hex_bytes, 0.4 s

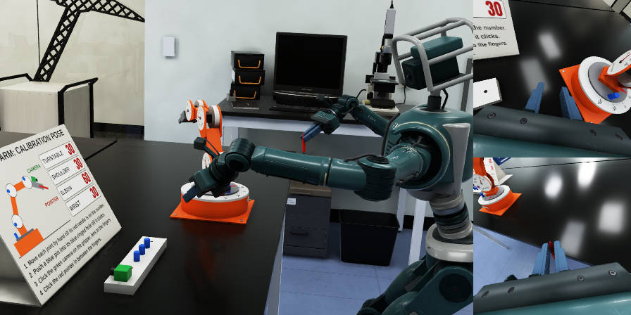R 266 417 2048, -75 58 -31, -38 -1 92, 11. L -88 442 1390, -53 65 54, 66 -9 75, 32. Base. Camera 546, 1 24 97, 100 -4 0

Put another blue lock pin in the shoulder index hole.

800800800800800800FF173935C6E3B4384D6E5B48800800800
